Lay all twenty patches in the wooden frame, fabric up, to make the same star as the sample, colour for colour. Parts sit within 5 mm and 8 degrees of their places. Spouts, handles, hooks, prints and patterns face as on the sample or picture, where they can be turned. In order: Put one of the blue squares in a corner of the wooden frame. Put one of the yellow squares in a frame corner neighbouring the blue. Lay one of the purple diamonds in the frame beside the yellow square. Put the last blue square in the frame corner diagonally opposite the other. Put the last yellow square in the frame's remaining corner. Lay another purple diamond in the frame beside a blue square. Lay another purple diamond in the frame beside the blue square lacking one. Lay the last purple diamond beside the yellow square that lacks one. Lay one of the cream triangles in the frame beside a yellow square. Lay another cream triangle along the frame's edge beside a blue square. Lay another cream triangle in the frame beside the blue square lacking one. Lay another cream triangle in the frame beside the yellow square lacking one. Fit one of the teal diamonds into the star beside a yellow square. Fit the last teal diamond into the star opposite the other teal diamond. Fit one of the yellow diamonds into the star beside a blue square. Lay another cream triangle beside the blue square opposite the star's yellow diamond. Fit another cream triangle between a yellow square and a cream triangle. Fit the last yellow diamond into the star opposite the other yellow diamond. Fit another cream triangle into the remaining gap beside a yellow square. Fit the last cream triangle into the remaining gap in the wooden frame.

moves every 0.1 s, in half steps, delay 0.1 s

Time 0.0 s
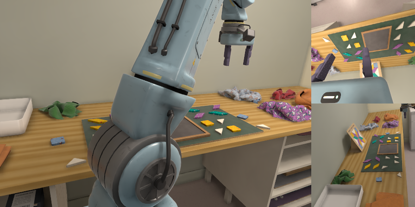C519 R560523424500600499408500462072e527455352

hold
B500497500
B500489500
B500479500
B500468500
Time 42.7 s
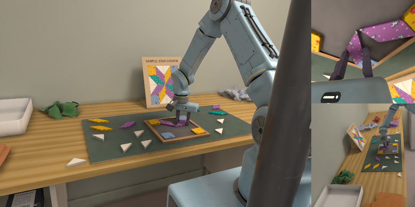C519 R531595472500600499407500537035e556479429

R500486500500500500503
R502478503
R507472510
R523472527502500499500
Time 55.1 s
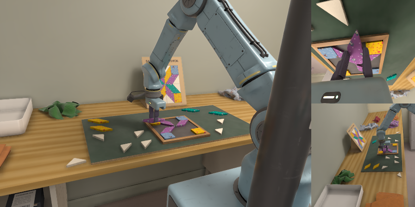C519 R503587461500600500460500592032e533475415

R597500486499566498500
R596504484499566498500e538480496
R590506486500562500500e538486501
R573512490500548500500e525494503
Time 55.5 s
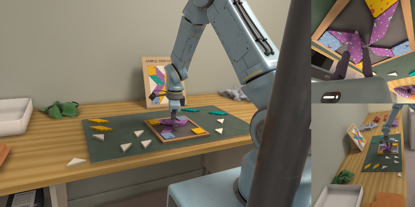C519 R525587457501600500510500599032e540469413

R550514492500534500500e515500506
R526516495500518500500e504504509
R510514500500506500500
R501510502
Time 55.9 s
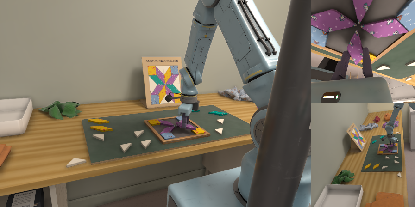C519 R537590456500600500537500593032e544469415

R500506500
hold
hold
hold
R500502500
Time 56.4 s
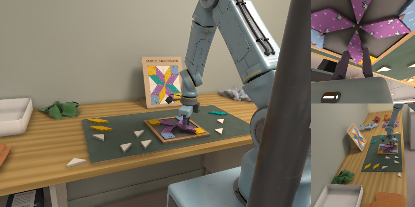C519 R537592456500600500538500593032e544470416

R499506498500502500500
R499514498
R500518500
R501514502
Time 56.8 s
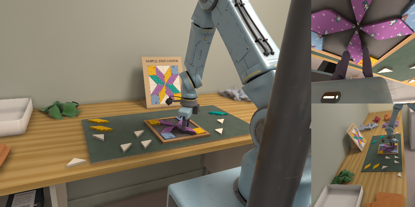C519 R537594455500600500539500592032e543471417

R500504500500500500510
R500500500500500500503
hold
R500494500
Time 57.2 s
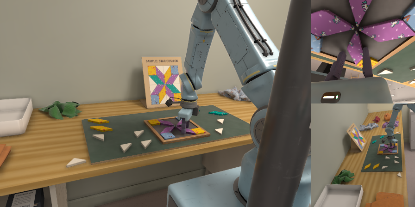C519 R537595456501600500539500592039e543472418

R498486501
R496478498
R491474494500496500500
R469474483500490500500
